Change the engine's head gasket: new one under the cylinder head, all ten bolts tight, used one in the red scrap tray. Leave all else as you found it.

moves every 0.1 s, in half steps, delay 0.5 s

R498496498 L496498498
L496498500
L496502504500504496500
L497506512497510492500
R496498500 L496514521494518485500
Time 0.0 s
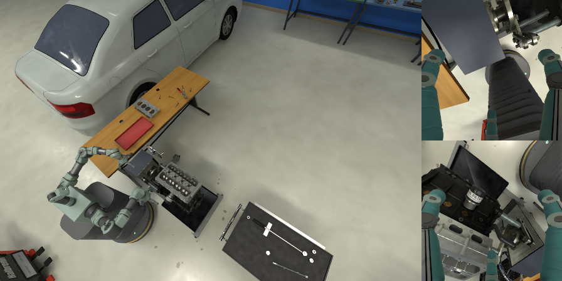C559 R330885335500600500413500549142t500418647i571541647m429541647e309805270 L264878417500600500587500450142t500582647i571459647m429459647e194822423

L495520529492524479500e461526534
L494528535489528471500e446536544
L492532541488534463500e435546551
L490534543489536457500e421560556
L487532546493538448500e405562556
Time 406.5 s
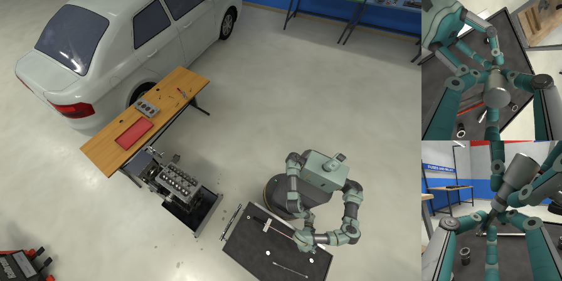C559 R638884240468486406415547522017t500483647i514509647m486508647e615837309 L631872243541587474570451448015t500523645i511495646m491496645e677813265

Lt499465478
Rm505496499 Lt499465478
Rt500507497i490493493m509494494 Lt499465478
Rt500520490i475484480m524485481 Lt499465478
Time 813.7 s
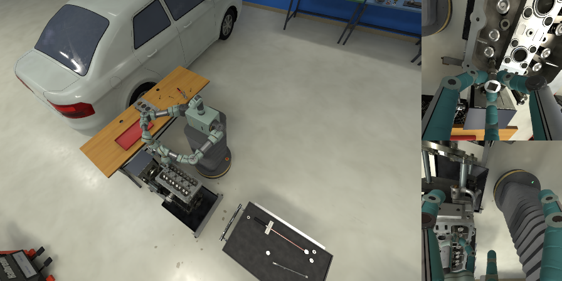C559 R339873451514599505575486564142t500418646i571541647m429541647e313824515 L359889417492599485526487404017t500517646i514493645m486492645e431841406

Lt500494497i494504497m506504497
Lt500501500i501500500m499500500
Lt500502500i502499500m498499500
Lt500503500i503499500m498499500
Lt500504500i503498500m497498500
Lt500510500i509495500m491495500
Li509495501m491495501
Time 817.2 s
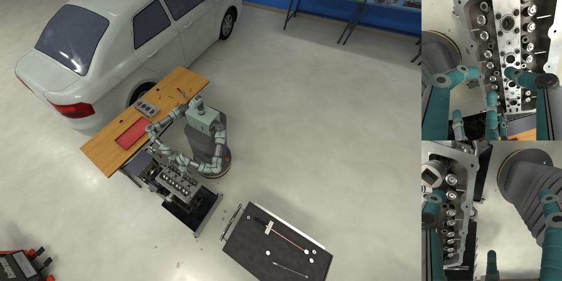C559 R381885427513599506575486564142t500420648i571541647m429541647e330829479 L406876389490598485476483404044t500530646i526485646m474485646e476839384

R514498478t500480493
R553500470t500497499
R565496471t500504502
R564496481
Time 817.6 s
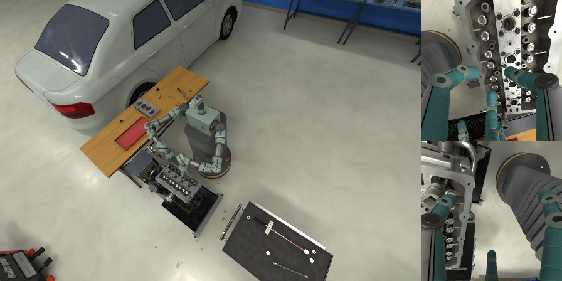C559 R373885432514599506574486565138t500434651i571541647m429541647e325830486 L406876389490598485476483404044t500530646i526485646m474485646e476840384

R560500496t500510504
R519500510
R476498521t500502500e484514520
R445496530t500499500
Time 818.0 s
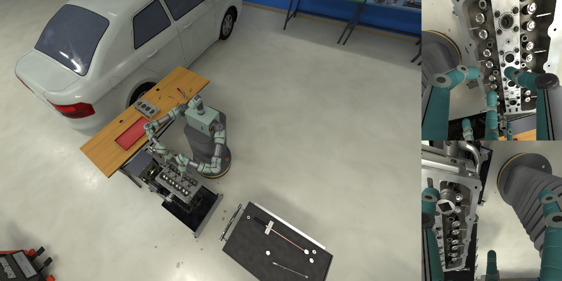C559 R374885427513599505576486564142t500410643i571541647m429541647e327829483 L405876389490598485475483404044t500530646i526485646m474485646e476839384

R439496535
R435498529
R433498517t500488496
R465498496t500482494
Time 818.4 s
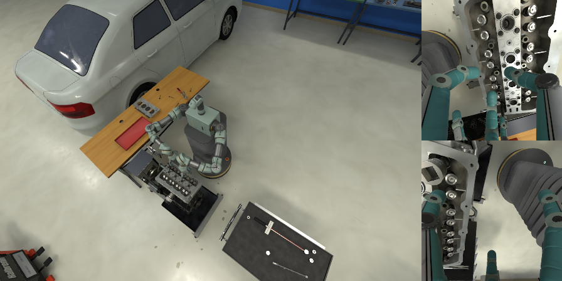C559 R381885427513599505575486564142t500419647i571541647m429541647e330829479 L406876389490598485476483404044t500530646i526485646m474485646e476839384

R516500478t500484494
R555498470t500498499
R563496469t500503501
R566496481t500507503
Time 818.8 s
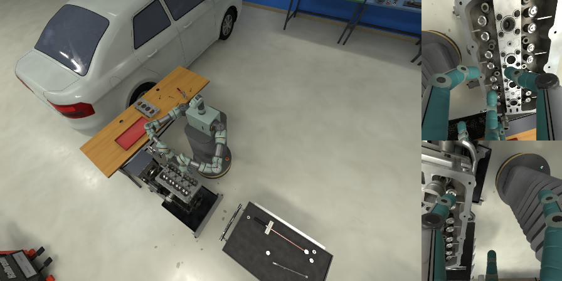C559 R373884432514599506574486566139t500431651i571541647m429541647e325830486 L406876389490598485476483404044t500530646i526485646m474485646e476839384

R562500496t500511504
R523500512t500512504
R476498523t500504501
R445496530t500499500
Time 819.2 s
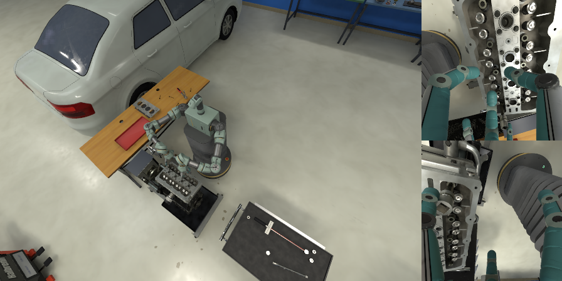C559 R373885428514599505576486564142t500410643i571541647m429541647e326830485 L404876389491598485475483404044t500530646i526485646m474485646e476840384

R439496535t500497499
R432498527t500493498
R429498515t500485495
R442498504t500479494
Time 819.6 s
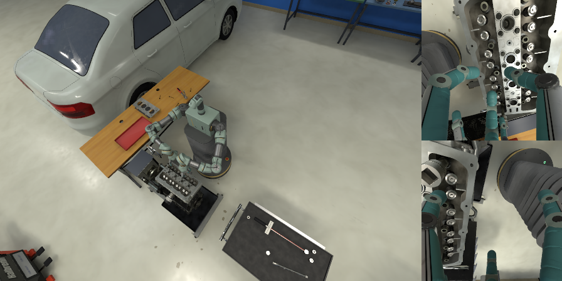C559 R380885428513599505575486564142t500421647i571541647m429541647e329829480 L406876389490598485476483404044t500530646i526485646m474485646e476839384

Rt500480493
Rt500497499
Rt500504501
Rt500506502
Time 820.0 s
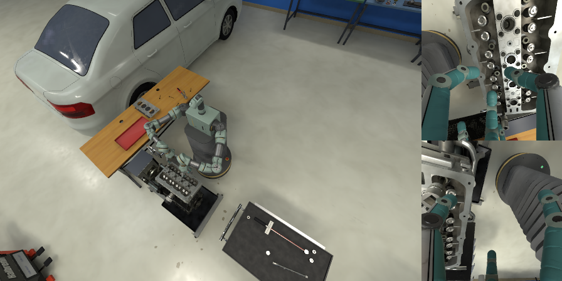C559 R371884433514599505575486565140t500430650i571541647m429541647e324830488 L406876389490598485476483405044t500530646i526485646m474485646e476839384

R502496504
hold
R496498502 L498498502
R496500502 L498498502
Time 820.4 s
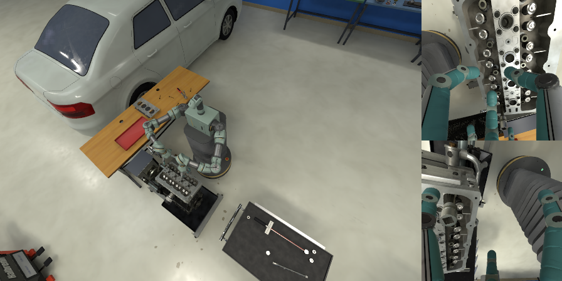C559 R366884432514599505575486564142t500413645i571541647m429541647e323830490 L404876389491598485475483404044t500530646i526485646m474485646e476840384

L498498504
hold
hold
hold
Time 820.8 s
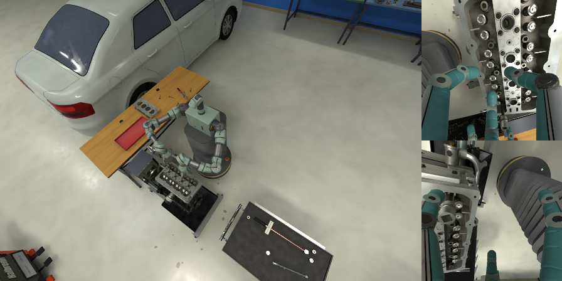C559 R367884432514599505575486564142t500418646i571541647m429541647e323830490 L405876389490598485476483404044t500530646i526485646m474485646e476839384

R527498493
R550498483
R566498473
R563498471
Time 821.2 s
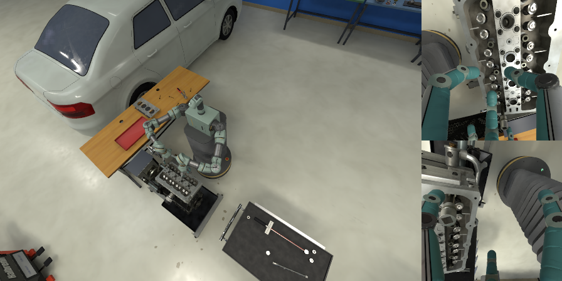C559 R366884432514599505575486564142t500418646i571541647m429541647e323830490 L405876389490598485476483404044t500530646i526485646m474485646e476839384

R566498477
R565500491t500510505
R527500511t500513506
R480498524
R445496532t500501500
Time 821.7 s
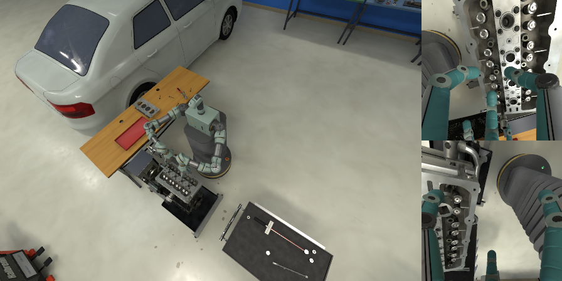C559 R373884429513599505576487563142t500412644i571541647m429541647e327829484 L404876390490598485475483405044t500530646i526485646m474485646e476839384

R439498533t500498499
R436496525t500494498
R437496511t500488496
R473496493t500484495
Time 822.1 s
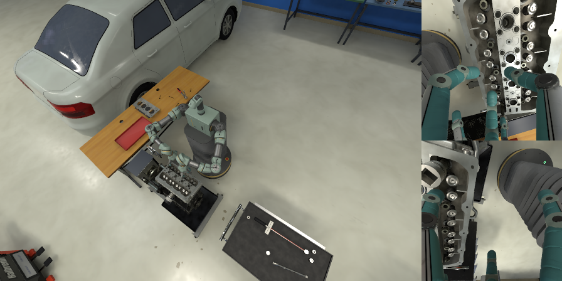C559 R382885427513599506575486564142t500418647i571541647m429541647e330829479 L405876389490598485476483404044t500530646i526485646m474485646e476839384

R522498482t500495498 L500498500
R556498474t500501500
R563496471
R564496477
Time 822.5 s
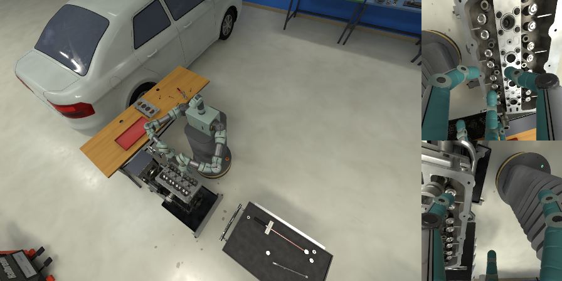C559 R372884433514599505575486565142t500425649i571541647m429541647e324829489 L405876390490598485476483405044t500530646i526485646m474485646e476839384

R563500491t500510504
R525500509t500512505
R478498522t500505502e482514524
R445496532t500499500
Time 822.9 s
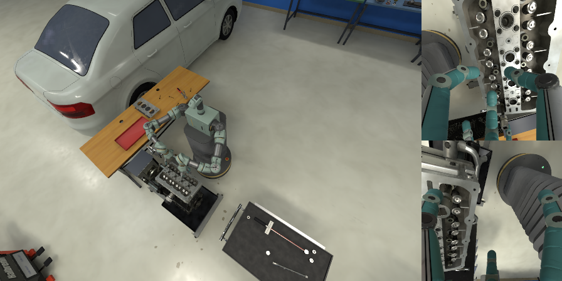C559 R373885429513599505576486564142t500412644i571541647m429541647e327829484 L404876389490598485475483404044t500530646i526485646m474485646e476839384

R439498535
R435496529
R435494513t500488496
R467498493t500482494
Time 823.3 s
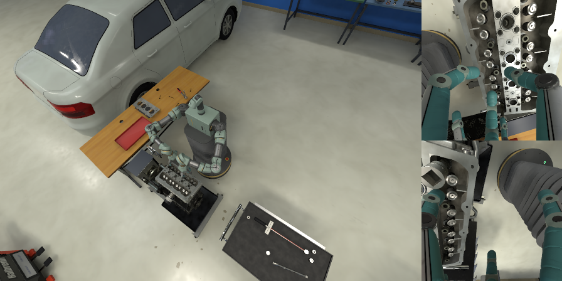C559 R382885427513599506575486564142t500419647i571541647m429541647e330828479 L405876389490598485476483404044t500530646i526485646m474485646e476839384

R520500480
R555500472t500499500
R563496471t500503501
R566496479t500506502
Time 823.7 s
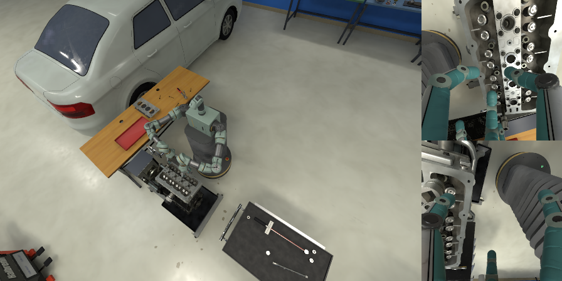C559 R372884433514599505574486565140t500430651i571541647m429541647e324830489 L406876389490598485476483404044t500530646i526485646m474485646e476840384

R564498493t500512505
R527500511t500514506
R478498524t500507503
R445496532t500499500
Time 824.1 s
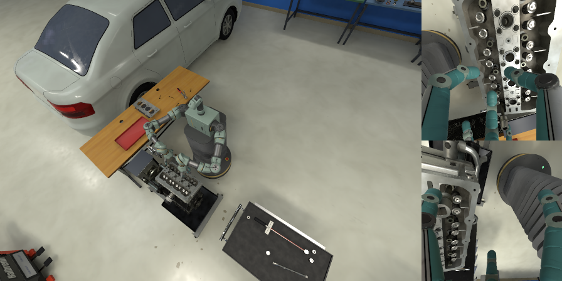C559 R372884430514599505576486564142t500412644i571541647m429541647e326829486 L404876389491598485475483404044t500530646i526485646m474485646e476840384

R439496535t500497499
R434496525t500492497
R435496511t500485495
R469498491t500481493
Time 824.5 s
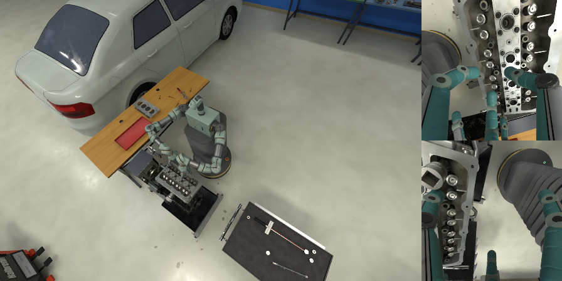C559 R381884427513599505575486564142t500420648i571541647m429541647e329829481 L405876389490598485476483404044t500530646i526485646m474485646e476839384

R518500480t500487495
R555498472t500499500
R563496471t500504502
R564496479
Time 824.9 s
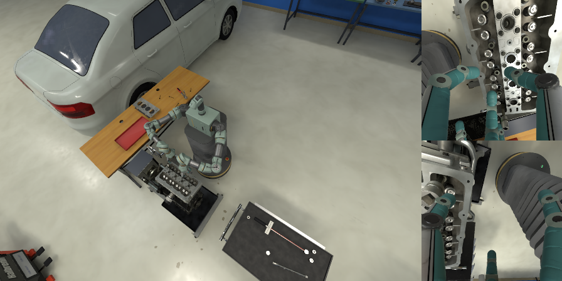C559 R374884433514599506574486565139t500432651i571541647m429541647e325829487 L406876389490598485476483404044t500530646i526485646m474485646e476840384

R560500494t500511504
R521500512t500511504
R476498523t500504501
R447496532t500499500
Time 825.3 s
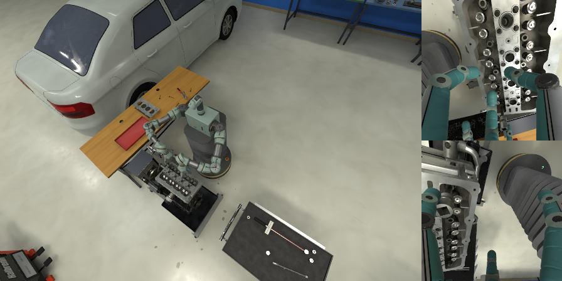C559 R373884429514599505576486564142t500410644i571541647m429541647e327828483 L404876389491598485475483404044t500530646i526485646m474485646e476840384

R441496534
R436496527
R435496515t500489496
R469496493t500485495
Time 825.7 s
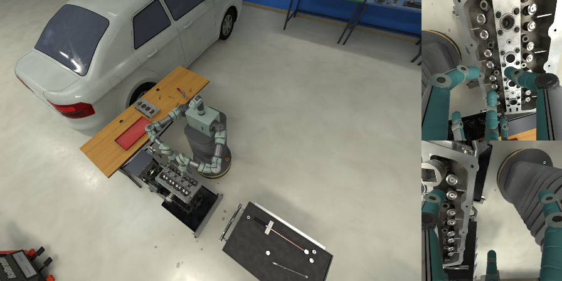C559 R382884427513599506575486564142t500419647i571541647m429541647e330828479 L405876389490598485476483404044t500530646i526485646m474485646e476839384

R520498480t500493497
R555498472t500499500
R565498471t500502501
R564498479t500504502e533510452
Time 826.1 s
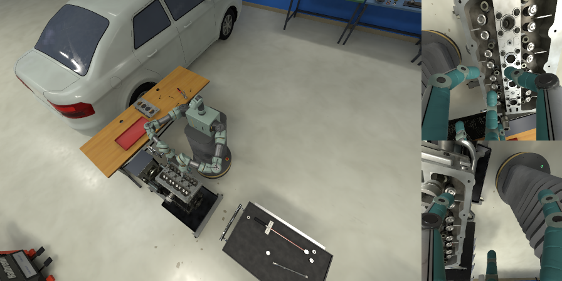C559 R374884432514599506574486565141t500429650i571541647m429541647e325829487 L406876389490598485476483404044t500530646i526485646m474485646e476840384

R561500492t500510504e528512461
R523500512t500512505
R478500524t500505502
R447498532t500500499
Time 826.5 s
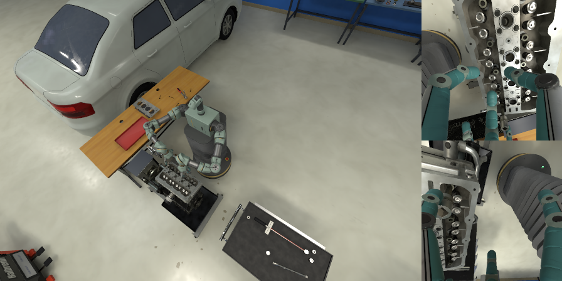C559 R373884429514599505576486564142t500411644i571541647m429541647e327828484 L404876389491598485475483404044t500530646i526485646m474485646e476840384

R439496533t500498499
R434496527t500493498
R431494515t500486496
R446496504t500481494
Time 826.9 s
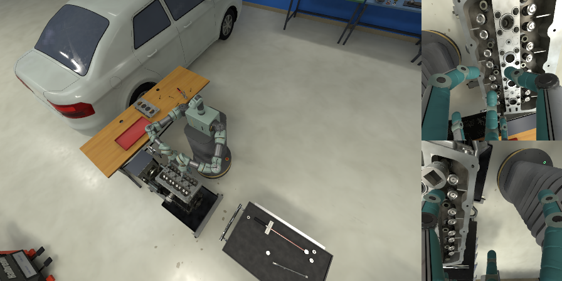C559 R382884427513599505575486564142t500419647i571541647m429541647e330829479 L405876389490598485476483404044t500530646i526485646m474485646e476839384

R474496499t500491496
Rt500500499
Rt500503501
Rt500503502
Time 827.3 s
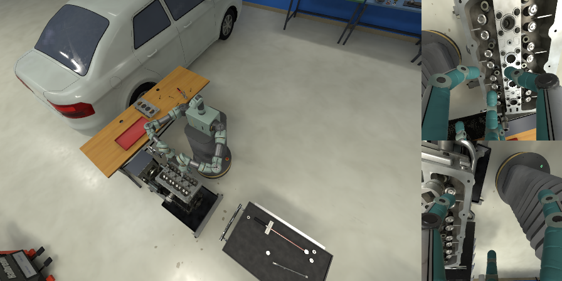C559 R374883432514599506574486565139t500432651i571541647m429541647e325829487 L406876389490598485476483404044t500530646i526485646m474485646e476839384

Rt500502501
hold
R514500497
R537500486
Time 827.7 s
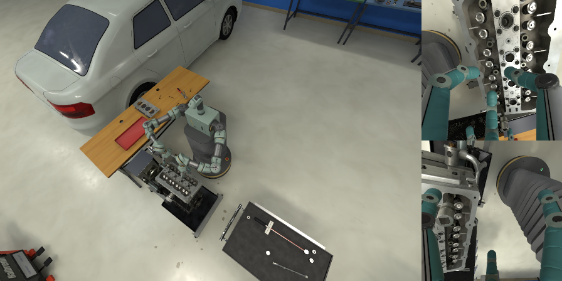C559 R367883432514599505575486564142t500415645i571541647m429541647e323829490 L404876389490598485475483404044t500530646i526485646m474485646e476839384

R556500478
R561498469
R562498473
R571500483t500508504
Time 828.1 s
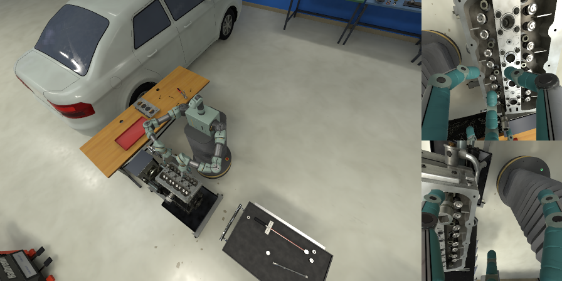C559 R367883433514599505575486564142t500418647i571541647m429541647e323829490 L405876389490598485476483404044t500530646i526485646m474485646e476839384

R550502501t500513506
R504500520t500513505
R459496528t500503501
R441496534t500498499
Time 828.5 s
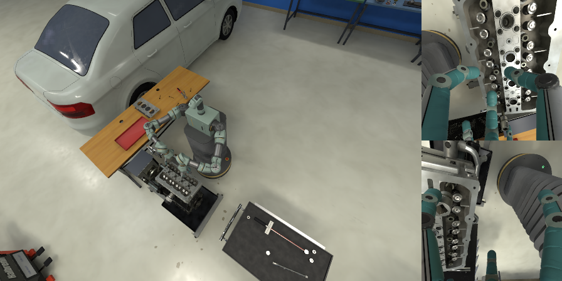C559 R373884430513599505576487563142t500411643i571541647m429541647e326829485 L404876389490598485475483405044t500530646i526485646m474485646e476839384

R439498531
R430496521t500488496
R446498504t500483494
R490498483t500479493
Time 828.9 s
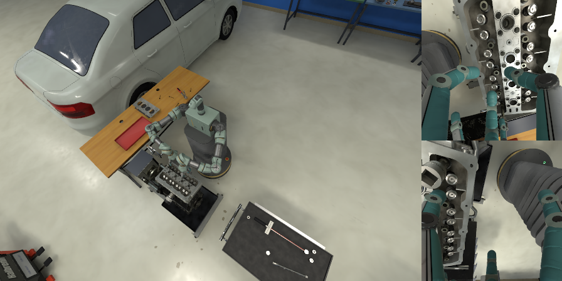C559 R381884427513599505575486564142t500420648i571541647m429541647e330828480 L405876389490598485476483404044t500530646i526485646m474485646e476839384

R539500474t500495498
R561496469t500502501
R564496475t500505502
R567498487t500507503
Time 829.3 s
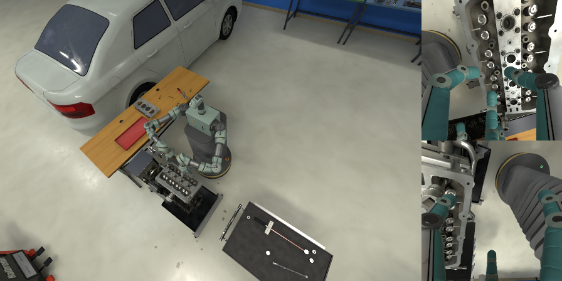C559 R373883433514599506574486565139t500432651i571541647m429541647e324829488 L406876390490598485476483404044t500530646i526485646m474485646e476840384

R545500503t500510505
R498498516t500507503
R459496526t500501500
R441496534
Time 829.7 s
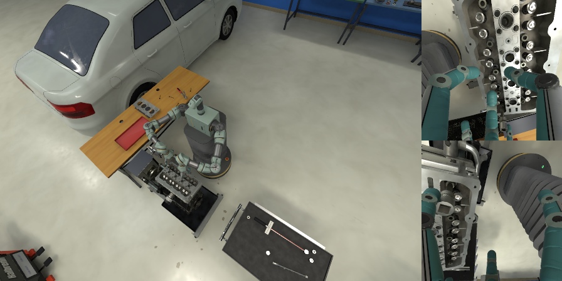C559 R373884429514599505575486564142t500411644i571541647m429541647e326828484 L404876389491598485475483404044t500530646i526485646m474485646e476839384

R441496532t500497499
R432496523t500491497
R448498505t500485495
R495500486t500485494
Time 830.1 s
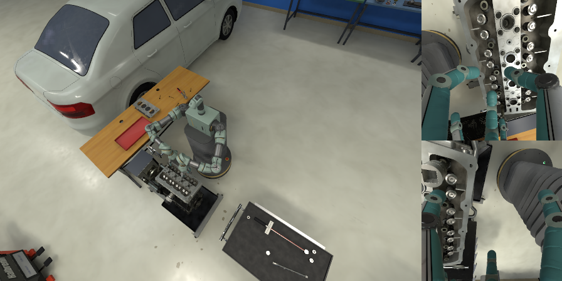C559 R381884428513599505575486564142t500420648i571541647m429541647e330828480 L405876389490598485476483404044t500530646i526485646m474485646e476839384

R540500476t500497499
R561498469t500502501
R564496473
R569498485t500508504
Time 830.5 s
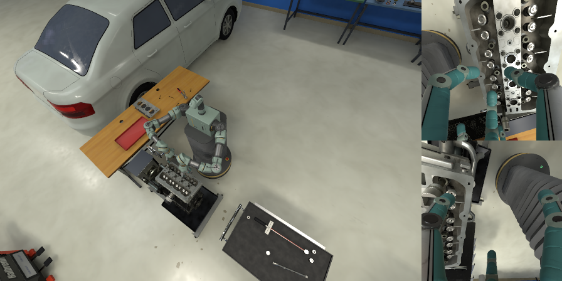C559 R372883433514599505575486565141t500428650i571541647m429541647e324828488 L406876389490598485476483404044t500530646i526485646m474485646e476839384

R547498503t500512505
R500498518t500511504
R459496526t500502501
R441498534t500498500e468514544
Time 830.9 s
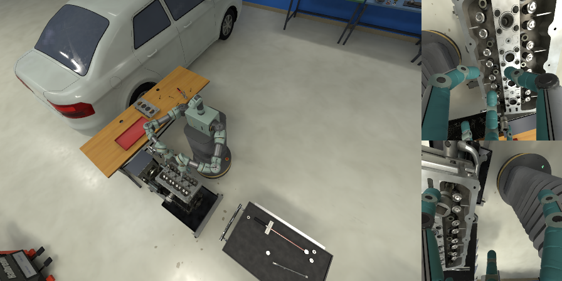C559 R373883429513599505576486564142t500411644i571541647m429541647e326828485 L404876389491598485475483404044t500530646i526485646m474485646e476839384

R439498533t500496499
R430498521t500489496
R448496501t500484494
R494498485t500482493
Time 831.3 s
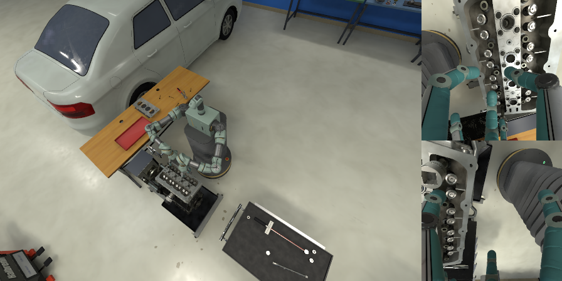C559 R380883428513599505575486564142t500421648i571541647m429541647e328827482 L405876389490598485476483404044t500530646i526485646m474485646e476839384

R542498476t500496498
R561496471t500502501
R564496475
R569498485t500509504
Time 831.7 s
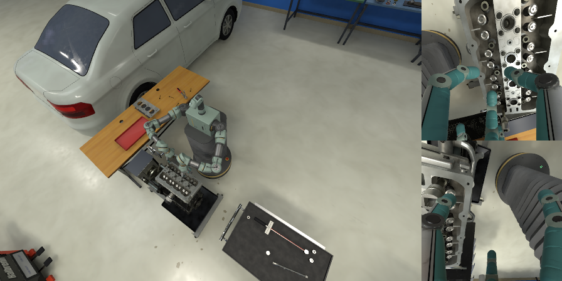C559 R370883433514599505575486565142t500424649i571541647m429541647e324829489 L405876390490598485476483405044t500530646i526485646m474485646e476840384

R549500503t500513506
R502500518t500513505
R459496528t500503501
R441496534t500498499
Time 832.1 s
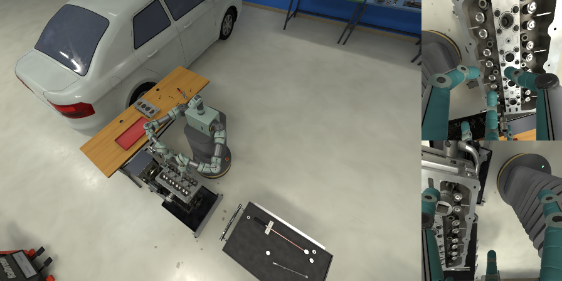C559 R373883429513599505576486564142t500410643i571541647m429541647e326828485 L404876389491598485475483404044t500530646i526485646m474485646e476839384

R439496531
R430496519t500489496
R448498503t500483495
R494498485t500482494
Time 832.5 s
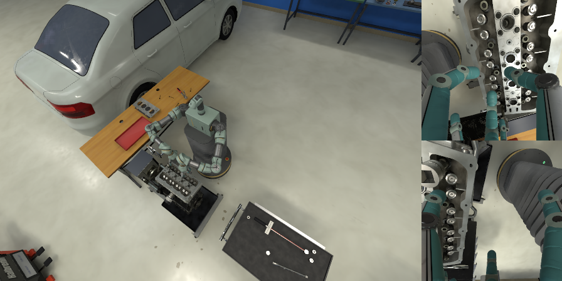C559 R380883428513599505575486564142t500421648i571541647m429541647e328828482 L405876389490598485476483404044t500530646i526485646m474485646e476839384

R542500476t500497499
R561498469t500503501
R564498475
R567498485t500507503
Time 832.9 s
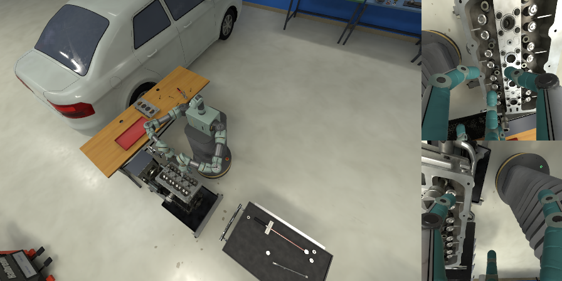C559 R370882433514599505575486565142t500423648i571541647m429541647e324828489 L405876390490598485476483405044t500530646i526485646m474485646e476840384

R545500503t500511504
R498498516
R459496526t500501500
R441496534
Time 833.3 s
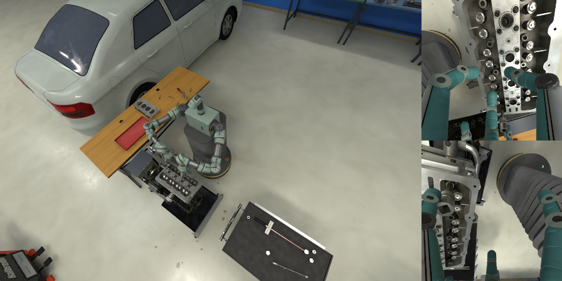C559 R373883429514599505576486564142t500412644i571541647m429541647e326828484 L404876389491598485475483404044t500530646i526485646m474485646e476839384

R441496532t500497499
R430496523t500491498
R435496509t500485495
Rt500485495
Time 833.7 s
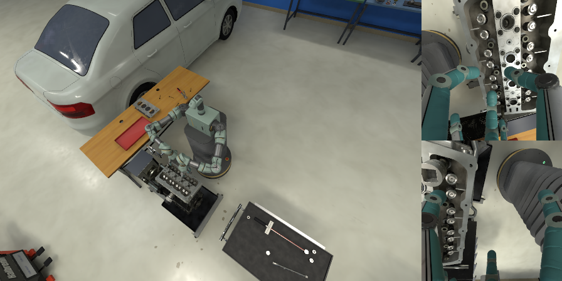C559 R380883428513599505575486564142t500420647i571541647m429541647e328827482 L405876389490598485476483404044t500530646i526485646m474485646e476839384

Rt500497499
Rt500502501
hold
hold
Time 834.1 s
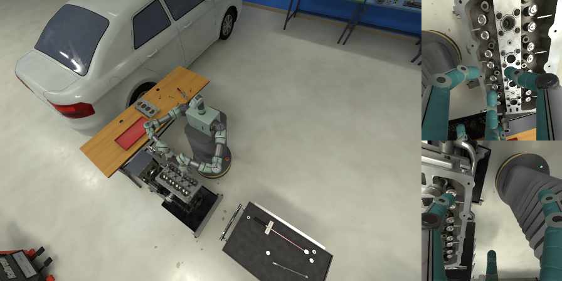C559 R372882433514599505575486565142t500427650i571541647m429541647e324828488 L406876389490598485476483404044t500530646i526485646m474485646e476839384

Rt500501500
R502500500
R521500492
R545500483
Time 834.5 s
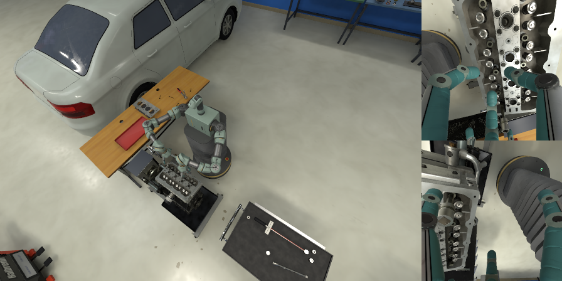C559 R367883433514599505575486564142t500416646i571541647m429541647e323828490 L404876389490598485475483404044t500530646i526485646m474485646e476839384

R560500474
R561498471
R564498477e533512452
R563500491t500510505e526514463
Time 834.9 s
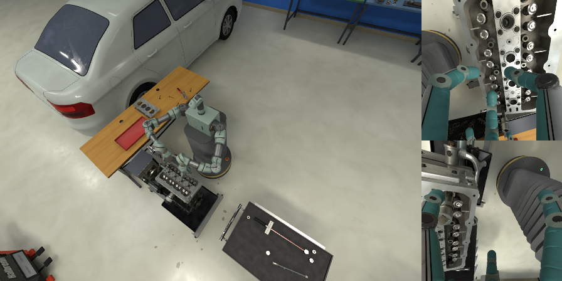C559 R367882433514599505575486564142t500418647i571541647m429541647e323828489 L405876389490598485476483404044t500530646i526485646m474485646e476839384

R527500511t500513506e507512491
R480498524t500509504
R445498532t500501500
R439496533t500498499
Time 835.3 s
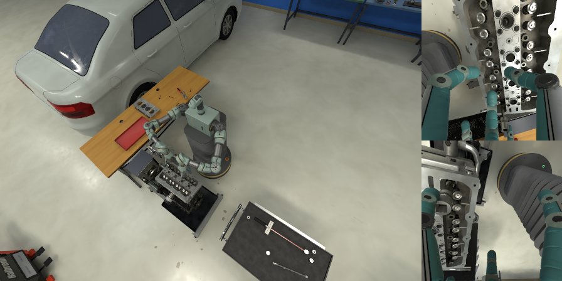C559 R375883428513599505576487563142t500408642i571541647m429541647e328827482 L404876389491598485475483405044t500530646i526485646m474485646e476839384

R432494525t500492497
R435494511t500485495
R469496491t500481493
R522498480t500491496
